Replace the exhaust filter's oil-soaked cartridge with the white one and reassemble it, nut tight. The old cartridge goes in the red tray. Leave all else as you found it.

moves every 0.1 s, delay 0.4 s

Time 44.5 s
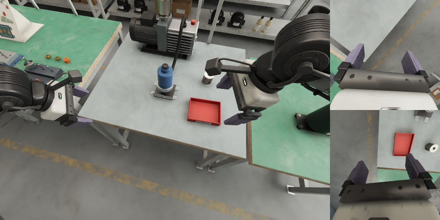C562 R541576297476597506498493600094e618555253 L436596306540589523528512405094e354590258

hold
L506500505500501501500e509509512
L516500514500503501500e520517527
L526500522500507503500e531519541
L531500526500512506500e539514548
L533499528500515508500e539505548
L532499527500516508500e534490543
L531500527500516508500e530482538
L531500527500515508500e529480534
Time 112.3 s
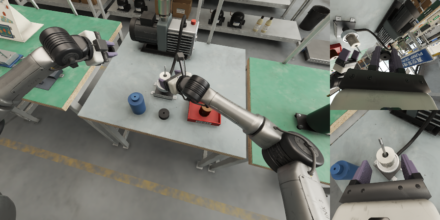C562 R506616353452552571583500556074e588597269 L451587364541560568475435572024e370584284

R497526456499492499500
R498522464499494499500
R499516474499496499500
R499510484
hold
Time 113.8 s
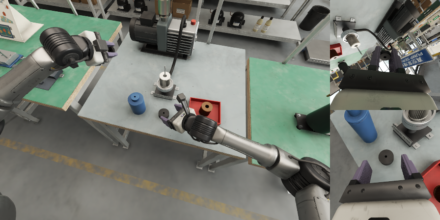C562 R505634320442556559571500571074e604608252 L451587364541560568475435572024e370584284

R494510506
R497506503
R499502502
hold
hold
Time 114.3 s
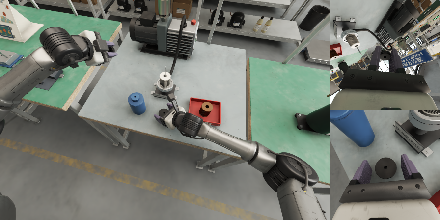C562 R497645327442556559571500571074e594613256 L451587364541560568475435572024e370584284

R500500500500500500472
hold
hold
hold
hold
hold
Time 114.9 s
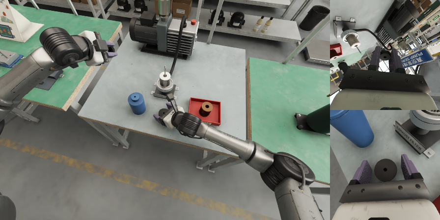C562 R497646328442556559571500571074e592614257 L451587364541560568475435572024e370584284

hold
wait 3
R500490500
R500478501
R501464506500501500500e504480511
R501454511500503500500e503474515
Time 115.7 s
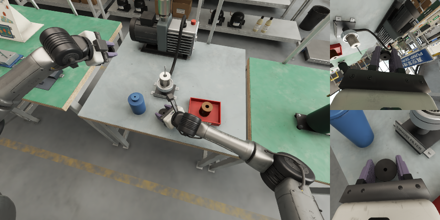C562 R497646328442556559571500571051e592614257 L451587364541560568475435572024e370584284

R501449517500504500500e499473517
R501450520500505500500e496473517
R501451522500506500500e494472517
R501452524500506500500e492471517
R501454527500505500500e489471517
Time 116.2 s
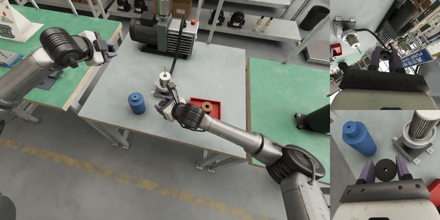C562 R497628331443556561573500568051e594606261 L451587364541560568475435572024e370584284

R501456530500505500500e487471516
R502464536500506500500e484474515
R502475540501505500500
R502492537501503500500
R502505531500502500500
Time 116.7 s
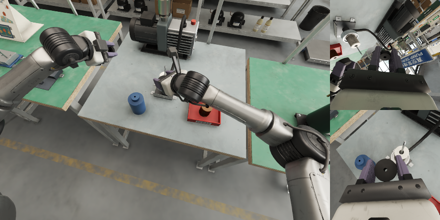C562 R498602345450556566579500561051e590590270 L451587364541560568475435572024e370584284

R501514519
R500515508
R500511502
hold
hold
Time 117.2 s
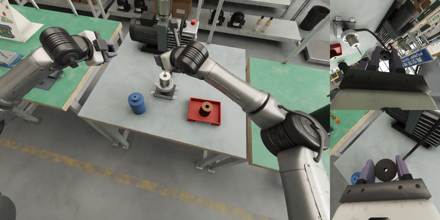C562 R499595364454556569583500555051e580582277 L451587364541560568475435572024e370584284

hold
hold
R501502499
R501504500
R500505500
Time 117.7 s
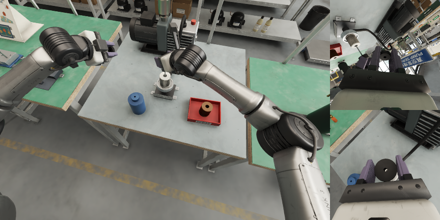C562 R499599365454556569583500555051e579584277 L451587364541560568475435572024e370584284

R499506500
R499506500
R500506500
R500505500
R500505500
R500505500
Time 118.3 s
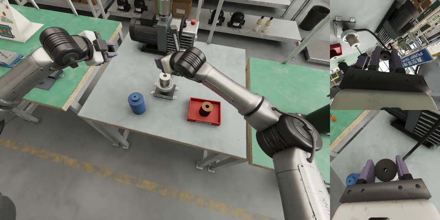C562 R499601365454556569583500555051e579585277 L451587364541560568475435572024e370584284

R500504500
R500502500
R500501500
hold
hold
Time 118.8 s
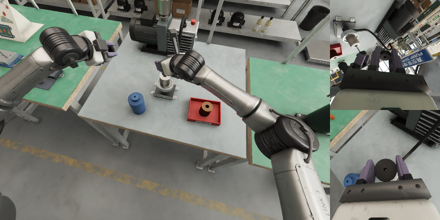C562 R499604365454556569583500555051e579587276 L451587364541560568475435572024e370584284

R500510500
R500520500
R500523499
R500519500
R501515500
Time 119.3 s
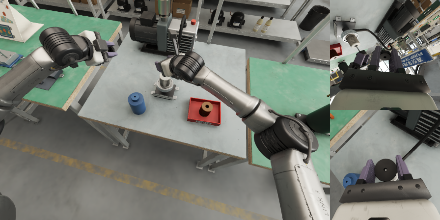C562 R499605365454556569583500555051e578587276 L451587364541560568475435572024e370584284

R500509500
R500505500
hold
hold
R500501500500500500523
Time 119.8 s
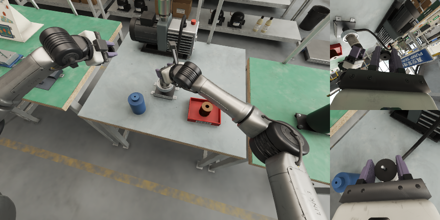C562 R499615365454556569583500555051e578593275 L451587364541560568475435572024e370584284

hold
hold
hold
hold
hold
R503495495500500500520
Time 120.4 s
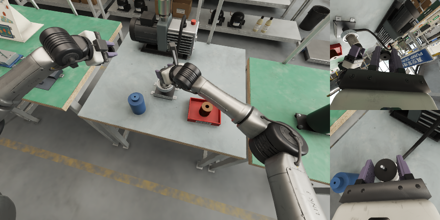C562 R499616365454556569583500555059e577593275 L451587364541560568475435572024e370584284

R509488487e517494496
R515482480e525492493
R518478474500499500500e530494489
R511481471500498501500e527495489
R500488471500496501500
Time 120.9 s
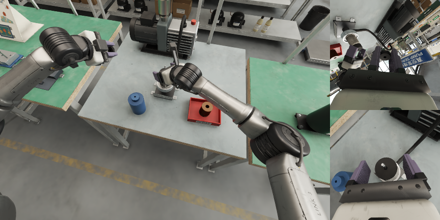C562 R500613362454556569583500555092e581592274 L451587364541560568475435572024e370584284

R485498471500494500500
R471509471501493500500
R462516471501492501500
R460518471500492501500
R461517473500492500500
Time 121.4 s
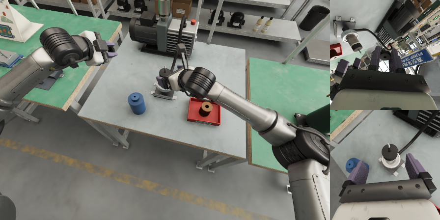C562 R504606348451555567581500559094e592591269 L451587364541560568475435572024e370584284

R464516476501492500500e484512502
R470513480501494501500e485510502
R479509485
R488506491500499500500
R495503497
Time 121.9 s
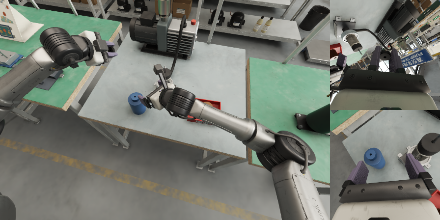C562 R482615332440554559570500571094e583600270 L451587364541560568475435572024e370584284

hold
hold
hold
R496507504
R490515510
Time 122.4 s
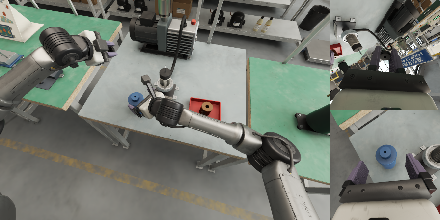C562 R475618327439553558569500573094e579603270 L451587364541560568475435572024e370584284

R484521514
R482524516
R484523514
R488518511
R492512508
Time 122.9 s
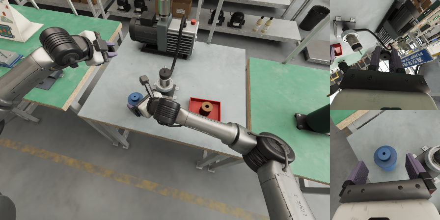C562 R473622331439554558569500573094e576604270 L451587364541560568475435572024e370584284

R494508505
R497504503
hold
hold
R500500500500500500468
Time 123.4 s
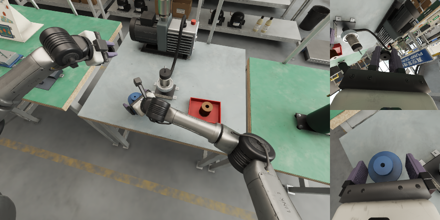C562 R466632337439554558569500573094e566608271 L451587364541560568475435572024e370584284

R500500500
hold
hold
hold
hold
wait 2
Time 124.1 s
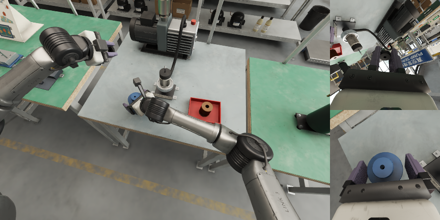C562 R465633337439554558569500573087e565609271 L451587364541560568475435572024e370584284

R500500500500500500492
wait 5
R500490500e502491504
R501479500
R504465504500501500500
R509456508500503500500
R513451512500504500500
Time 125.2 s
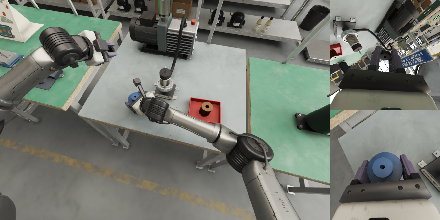C562 R465633337439554558569500573070e565609271 L451587364541560568475435572024e370584284

R517452514500505500500e510471510
R519454516500506500500e510470509
R520455518500506500500e509471507
R521456518500505500500
R523457520500506500500
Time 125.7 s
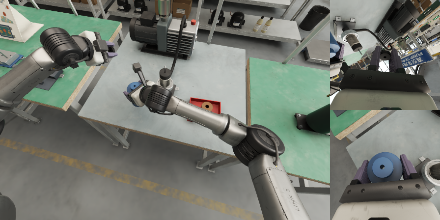C562 R469614340441554560571500570070e568598275 L451587364541560568475435572024e370584284

R528462523500506500500
R531469526500506500500
R533481528500505500500
R533494527501504500500
R526508521501503500500
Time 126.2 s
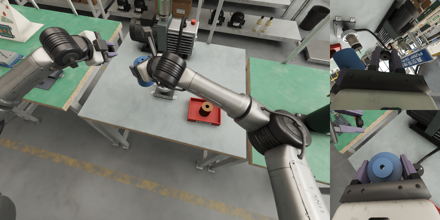C562 R480589350448554566579500562070e573582279 L451587364541560568475435572024e370584284

R515520513
R507533506
R502542501
R500543499
R500539500e499519495
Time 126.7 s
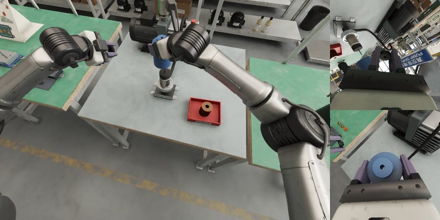C562 R497582363454554570583500555070e578577279 L451587364541560568475435572024e370584284

R500528500e499512497
R500518500
R500509500
hold
hold
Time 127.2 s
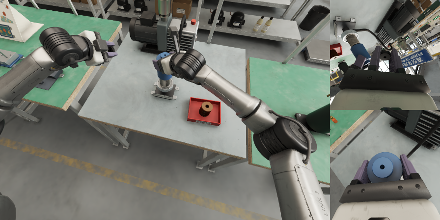C562 R499603365454554571584500555070e578589276 L451587363541560568475435572024e370583285

hold
hold
hold
R500498500
hold
hold
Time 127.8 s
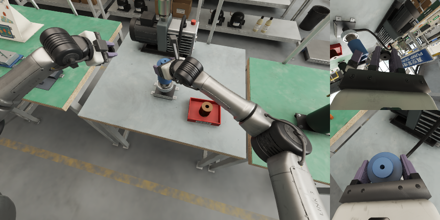C562 R499608365454554571584500555070e578591275 L451587363541560568475435572024e370584284

hold
R500500500
R500502500
R500503500
R500504500
R500505500
R500505500
R500505500
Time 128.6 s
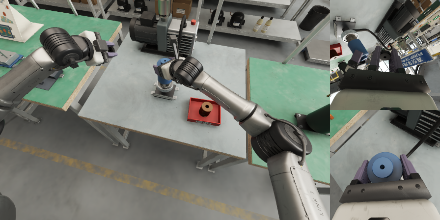C562 R499608365454554571584500555070e578591275 L451587364541560568475435572024e370584284

R500505500
R500505500
R500505501
R500505501
R500504500
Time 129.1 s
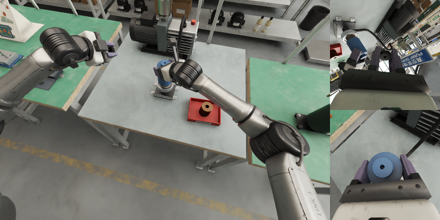C562 R499611365454554571584500555070e578593275 L451587364541560568475435572024e370584284

R500504500
R501505500
R501505500
R500505500
R500505500
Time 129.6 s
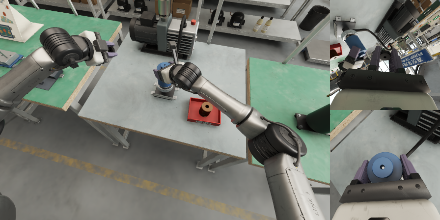C562 R499614365454554571584500555070e577594274 L451587364541560568475435572024e370584284

R500505500
R500504500
hold
hold
R500500500500500500524
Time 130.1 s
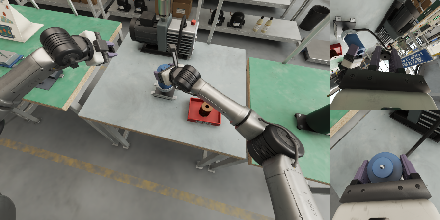C562 R499617365454554571584500555070e577596274 L451587364541560568475435572024e370584284

hold
hold
hold
hold
hold
hold
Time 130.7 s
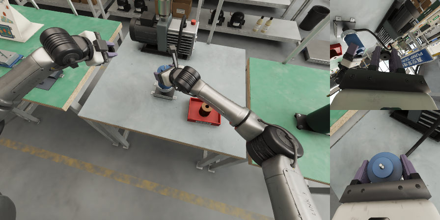C562 R499618365454554571584500555075e577597274 L451587364541560568475435572024e370584284

hold
R503496495 L506501500498499501500
R510489486 L518503500495499502500
R518482476 L527505500491498504500
R524477468 L530505500487496506500
R526477462e540493483 L530505500485496507500
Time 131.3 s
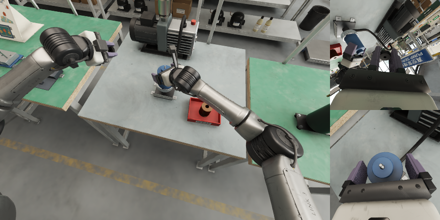C562 R499618365454554571584500555094e577597274 L451587364541560568475435572024e370584284

R527481459 L529506499484496507500
R528484458 L529505499484495507500e538490525
R529487457 L529505499484496508500
R528489459 L529505499484496508500
R526491461 L529505498484496507500
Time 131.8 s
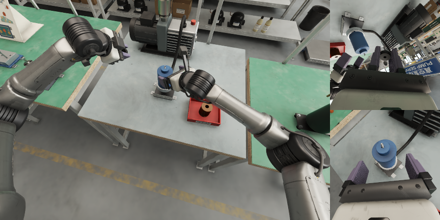C562 R508608351454553571584500555094e593595267 L464590363532576557476448582024e385584296

R521492467 L529504498484496507500
R515495476e520493482 L529504498484495507500
R509497487e513494489 L529505499484495507500
R504498495 L528506499485496507500
L527510499487497506500
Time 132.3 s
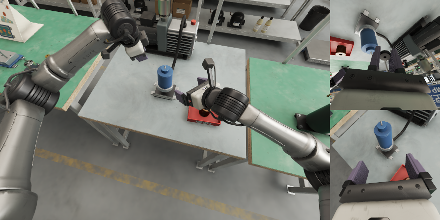C562 R523601328454553571584499555094e612594253 L480592363516593533475472593024e407579308

L525515499491498504500
L519517500495498502500
L509516500498499501500
L502511500
L499505500
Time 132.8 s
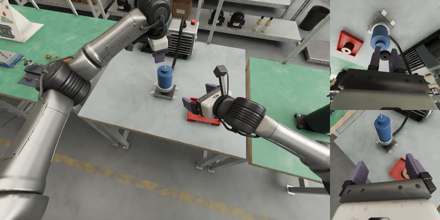C562 R528599321454554571584500555094e618592247 L496596362502600505470496595024e432575313

hold
hold
hold
L500500500
hold
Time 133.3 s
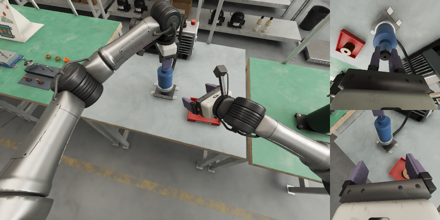C562 R528599321454554571584500555094e618592247 L501603361500600500468500595024e439577313

L500501500
L500503500500501500500
L500504500500507500500
L500504500500513500500
L500504500500515500500
L500505500500515500500
L500505500500516500500
L500504500500515500500
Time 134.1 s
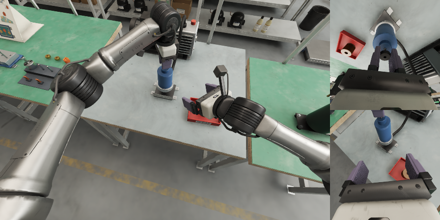C562 R528599321454554571584500555094e618592247 L501604361500600500472500596024e438577313

L500502500500509500500
hold
hold
L500501500500516500500
L500501500500533500500
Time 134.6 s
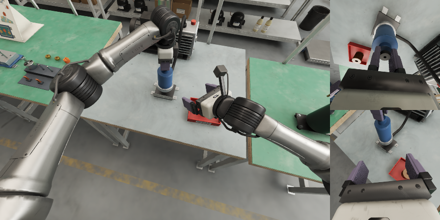C562 R528599321454554571584500555094e618592247 L501606362500600500503500600024e438577313

L500501500500544500500
L500502500500550500500
L500502500500553500500
L500502500500554500500
L500502500500555500500
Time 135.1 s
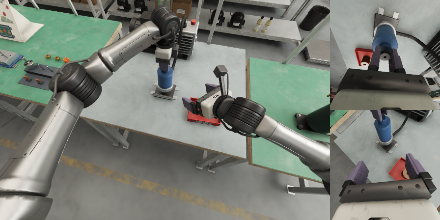C562 R528599321454554571584500555094e618592247 L501606362500600500528500596024e437577313

L500502500500555500500
L500502500500554500500
L500502500500554500500
L500502500500554500500
L500502500500554500500
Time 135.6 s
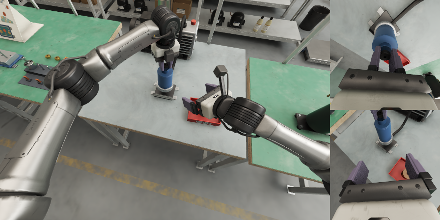C562 R528599321454554571584500555094e618592247 L501606362500600500598500518024e436573314

L500502500500555500500
L500502500500555500500
L500502500500554500500
L500502500500554500500
L500502500500554500500
